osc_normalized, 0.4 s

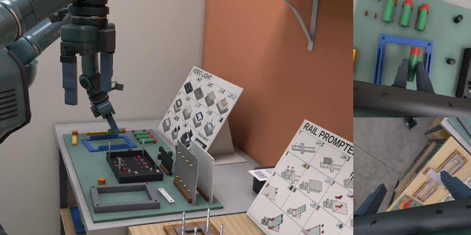R 333 -270 409, 0 0 -100, 43 90 0, 110. L 340 577 69, 41 12 -90, 26 -97 -1, 17. Base. Camera 421 -1160 620, 8 96 -28, 100 -7 4

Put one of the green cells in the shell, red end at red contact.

[0.000, 0.000, 0.000, 0.000, 0.000, 0.000, -1.00, 0.135, -0.558, -0.005, 0.000, 0.000, 0.000, 0.99, 0.000, 0.000, 0.000]
